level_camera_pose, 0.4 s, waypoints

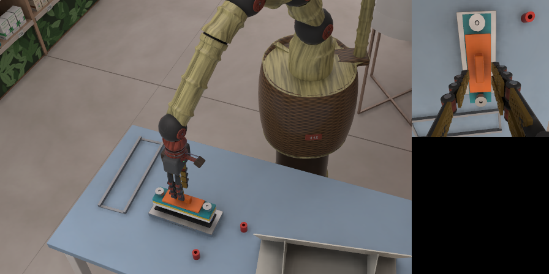R -186 1335 1042, -3 100 -2, -41 -3 -91, 40. Base. Camera 1489, -6 72 69, 100 8 0
R454834511497600498459497409040 B500500500

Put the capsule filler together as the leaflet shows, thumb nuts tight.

R460815509477595478462471412040
